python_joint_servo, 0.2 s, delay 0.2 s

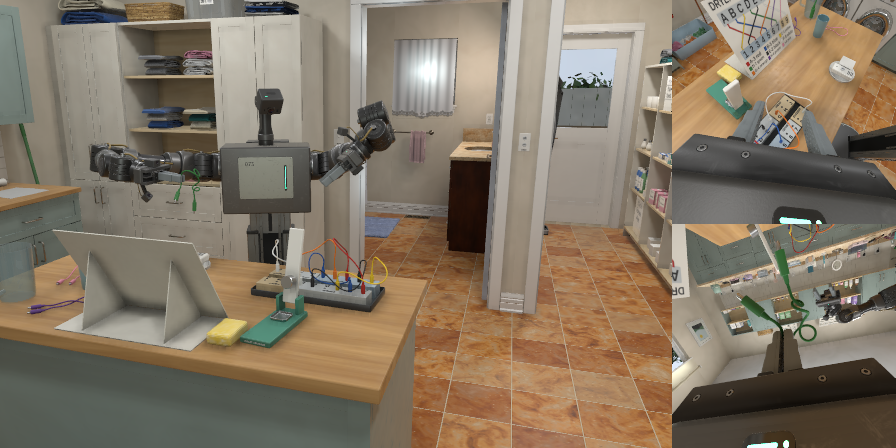R joints 109 55 -106 89 1 34 -80, 663 -225 365, 41 91 -9, -91 41 1, 3. L joints 119 28 -107 50 -64 63 47, 675 206 352, 11 -77 -63, -99 -7 -9, 54. Torso joints 725. Base. Camera 2264 119 631, -97 7 -25, 7 100 0
right.servo_j([1.895, 0.965, -1.847, 1.558, 0.021, 0.588, -1.403])
right.gripper.move(0.003)
left.servo_j([2.073, 0.487, -1.862, 0.864, -1.117, 1.095, 0.815])
left.gripper.move(0.054)
torso.move(0.725)
base.move(0.000, 0.000, 0.000)

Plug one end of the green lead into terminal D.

right.servo_j([1.851, 0.709, -1.831, 1.507, 0.084, 0.485, -1.362])
right.gripper.move(0.004)
left.servo_j([2.072, 0.487, -1.860, 0.865, -1.116, 1.093, 0.817])
base.move(0.000, 0.000, -0.001)
